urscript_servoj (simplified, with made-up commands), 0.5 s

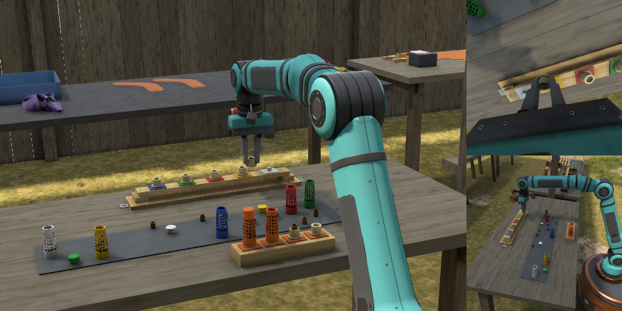R joints -4 21 78 0 82 3, 863 52 95, -1 0 -100, 0 100 0, 21. Camera -786 497 634, 93 -22 -30, -24 -97 -3
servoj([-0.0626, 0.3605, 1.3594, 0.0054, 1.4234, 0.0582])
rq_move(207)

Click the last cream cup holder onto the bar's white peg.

servoj([0.0141, 0.4297, 1.2704, 0.0007, 1.4403, -0.0180])
rq_move(255)
